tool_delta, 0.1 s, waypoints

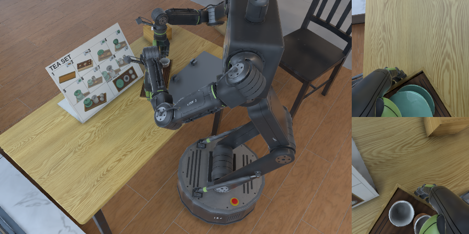R -86 1037 1192, -12 77 -63, 14 64 76, 96, tips 15 -25 116, 21 118 116, 4 120 117, -13 119 113, -28 115 94. L -104 1045 1021, 2 78 63, 2 -63 78, 96, tips 15 24 116, 21 -118 117, 4 -119 117, -13 -119 114, -28 -116 93. Base. Camera 1158, 1 78 62, 100 -1 0

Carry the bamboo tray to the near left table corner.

R498489509506500500500t500500500i499492504m499478505r500491504l500501498 L497513505494500500500t500500500i499510504m499521505r500511504l500500500 B500501502
